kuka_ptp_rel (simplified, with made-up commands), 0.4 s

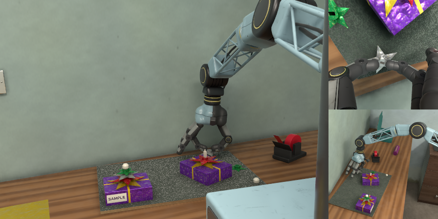R joints 11 73 18 48 -15 59 -69, 977 -42 42, 4 8 -100, 32 94 9, 13, tips 0 -21 157, 30 104 172, 0 15 160, -30 103 172. Torso joints 523. Camera -253 371 509, 95 -20 -23, -21 -98 -5

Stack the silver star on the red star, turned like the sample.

PTP_REL {A1 -1.10, A2 -3.03, A3 -2.99, A4 3.42, A5 2.68, A6 -1.64, A7 14.20}
GRIP(0.0)
SET_ring({ring_x 0.0, ring_y -1.3, ring_z 0.6})
